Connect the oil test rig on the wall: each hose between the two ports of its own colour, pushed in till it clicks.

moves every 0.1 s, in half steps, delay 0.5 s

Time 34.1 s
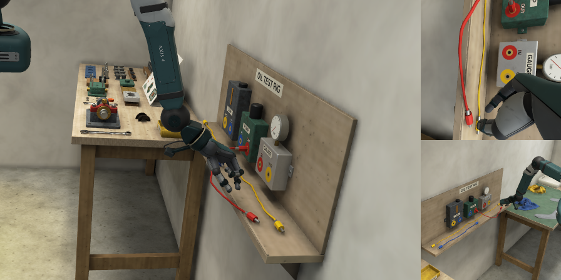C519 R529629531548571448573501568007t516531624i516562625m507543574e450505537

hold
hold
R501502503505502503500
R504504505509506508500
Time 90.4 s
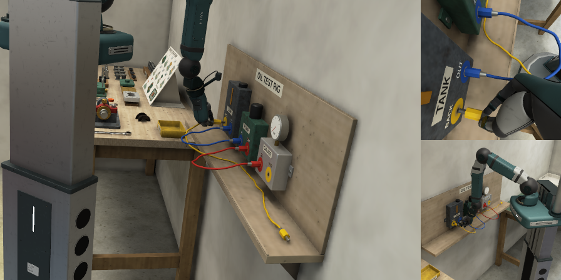C519 R512625665542556571500579438000t515536624i516556626m506545563e480486643

R504500500t502511497i502487496
Rt503513496i503485494
Rt503515495i503483493
Rt503518494i503481492
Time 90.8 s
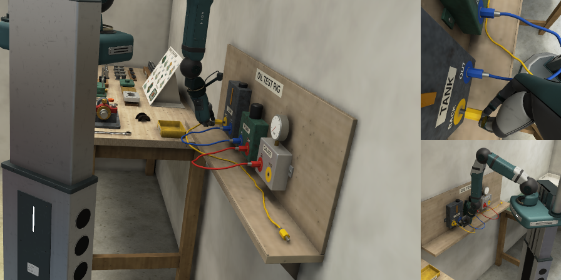C519 R514625665542556571500578438000t515536624i516556626m506545563e481486643

R510496503t503520493i503480491
R513494505
R518494509
R522494511
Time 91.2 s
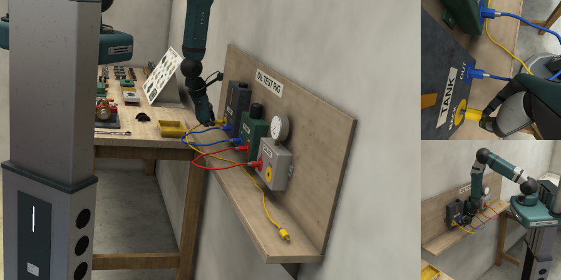C519 R514625665542557571500578438000t514536624i517555626m506545563e481486643

R523494512501500498500
R527492514
R530492516
R534492518
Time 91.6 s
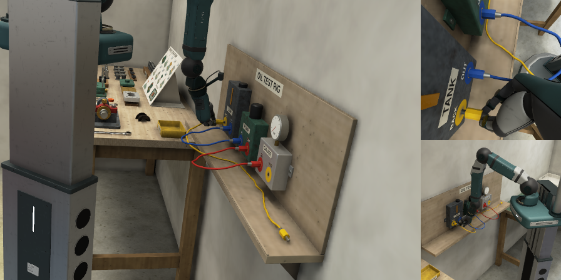C519 R514624665542557571499578438000t515537624i520555626m506545563e481485643

R539492521
R541492522
R543492521
hold
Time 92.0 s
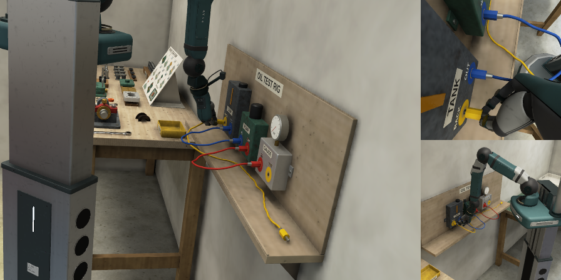C519 R515624666541558570498578437000t514538624i520556626m506545563e481485642

R541492522t504515494i501478491
Rt503510497i499483494m500499501
hold
Rt505509497i504480493m500499502
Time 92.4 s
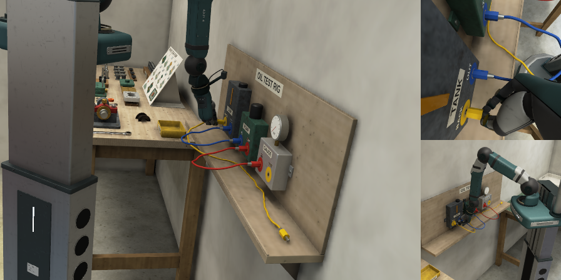C519 R516623666541559570497577437000t513539623i519558627m506545563e480485642

R526496518t504506498i504480494
Rt504503499i503483495m500500502
R526498515t503503499i502486496
R512504507t501501500i501495499m500500499
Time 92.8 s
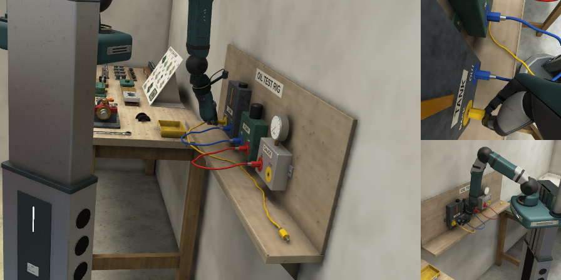C519 R518623666541558570498578437000t512542623i515560627m506545563e480484642

R499512497t500499500i500501500m500500499
R495510492500498496500t500497500i500503500
R494500490499496497500t500496500i500506500
R493482484496490495500t501493500i499505499m500499503
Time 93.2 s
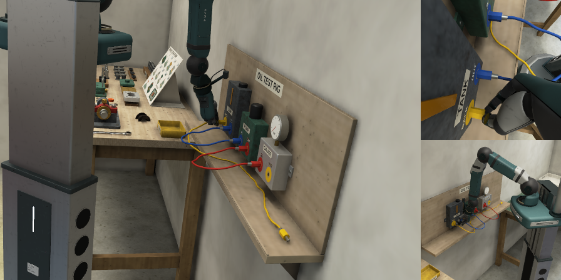C519 R518623667541558570498578437000t513543622i515561627m506544565e480484642

R495466476492484493500t502492501i500501499m500498504
R502444466489476491500t502495501i500498499m500499507
R509424461483468490500
R520402454477458488500i500498499m500501504
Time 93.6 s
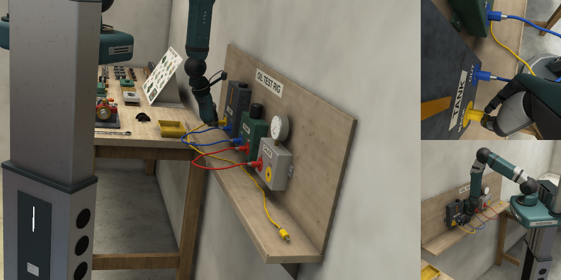C519 R517624666542557571500578437000t513538623i515562627m506544564e481485642

R528392445473450486500m500500502
R530408422470448484500m500500502
R532436400467450481500m500501502
R529476385469458482500
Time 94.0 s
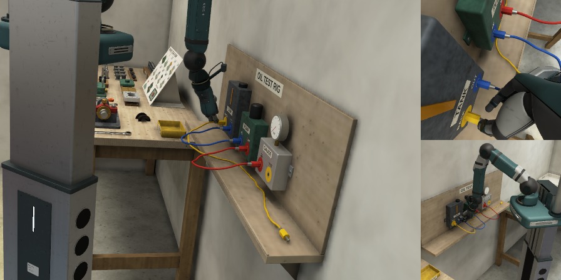C519 R516615660535559572513573433007t514531624i515564626m507542570e480479637

R526508378469468482500
R520530377471474483500
R515542376471478485500
R514544375470480487500
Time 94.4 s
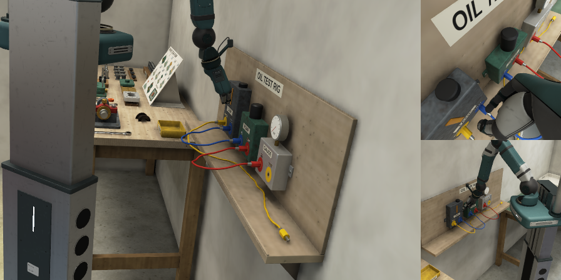C519 R521595646516572568545556430007t515531624i515563625m507543573e471461623

R514542375468480488500
R510540373464478490500
R510536373462476494500
R510532373458474496500
